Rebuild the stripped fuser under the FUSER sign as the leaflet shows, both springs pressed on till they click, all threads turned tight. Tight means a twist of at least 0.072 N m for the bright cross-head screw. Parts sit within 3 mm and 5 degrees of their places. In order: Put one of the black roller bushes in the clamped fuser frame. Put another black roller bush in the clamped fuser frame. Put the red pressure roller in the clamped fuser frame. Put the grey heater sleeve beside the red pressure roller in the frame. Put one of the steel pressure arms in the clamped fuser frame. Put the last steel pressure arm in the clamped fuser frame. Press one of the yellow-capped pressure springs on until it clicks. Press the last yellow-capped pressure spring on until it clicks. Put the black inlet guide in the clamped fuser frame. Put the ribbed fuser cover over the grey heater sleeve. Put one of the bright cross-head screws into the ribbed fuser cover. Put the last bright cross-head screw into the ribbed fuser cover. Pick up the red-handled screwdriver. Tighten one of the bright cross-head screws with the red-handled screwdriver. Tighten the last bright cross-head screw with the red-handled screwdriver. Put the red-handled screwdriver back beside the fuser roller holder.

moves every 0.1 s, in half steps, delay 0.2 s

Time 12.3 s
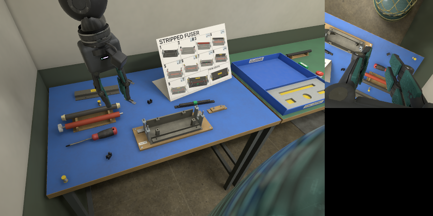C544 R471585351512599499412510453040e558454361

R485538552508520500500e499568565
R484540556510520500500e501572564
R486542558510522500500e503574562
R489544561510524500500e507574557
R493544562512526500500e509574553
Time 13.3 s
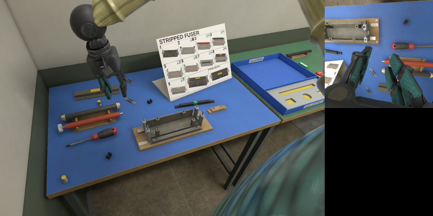C544 R464607383515598510401515495040e560494394

R517552565514528501500e520570531
R521550564516530501500e521570527
R526550563516528499500e523570525
R526550561515528499500e524566521
R529548557514528501500e523562517
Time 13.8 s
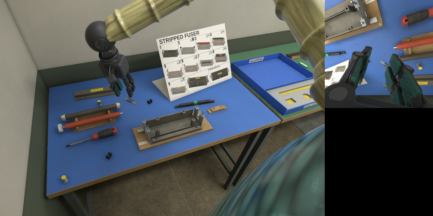C544 R468622401518597518404514525040e565514403

R532546554514526501500e523560515
R534544550515524499500e522556513
R533542546515522499500e518552510
R534538544515522499500e519548508
R535534540513520499500e521544506
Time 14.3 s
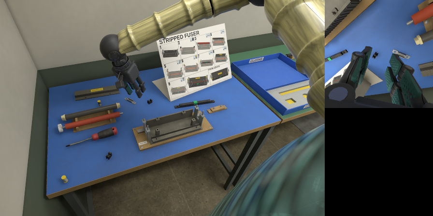C544 R476635417524594524414509550040e571532408

R534532534511518498500e522536505
R530530531511516498500e516532503
R527524526510514500500e514530503
R524520521508512500500e512526502
R523516519508512500500e514518501
